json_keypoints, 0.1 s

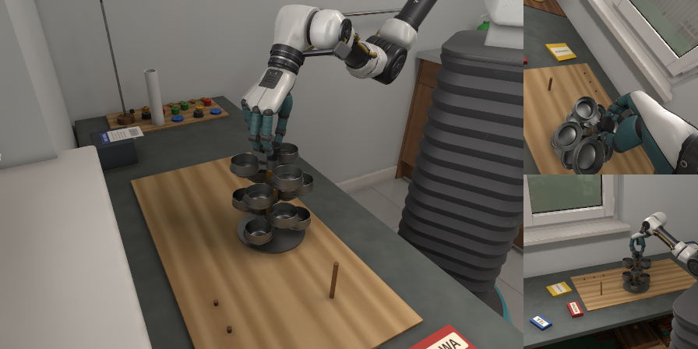R 604 -337 1004, 0 0 -100, 100 -2 0, 25, tips 14 27 124, 24 68 125, 6 66 125, -10 40 61, -21 40 54. Base. Camera 1136 -1 1320, -71 -48 -52, -56 83 0
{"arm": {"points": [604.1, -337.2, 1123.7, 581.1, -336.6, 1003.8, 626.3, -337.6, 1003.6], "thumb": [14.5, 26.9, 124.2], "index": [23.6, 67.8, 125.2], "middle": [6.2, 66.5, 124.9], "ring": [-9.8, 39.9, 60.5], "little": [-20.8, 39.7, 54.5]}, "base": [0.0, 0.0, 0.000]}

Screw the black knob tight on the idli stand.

{"arm": {"points": [604.5, -337.0, 1123.8, 590.6, -329.7, 1003.9, 617.6, -343.6, 1003.8], "thumb": [16.5, 38.9, 121.2], "index": [22.6, 60.8, 124.2], "middle": [6.2, 61.5, 123.9], "ring": [-9.8, 41.0, 58.1], "little": [-20.7, 39.7, 52.9]}}
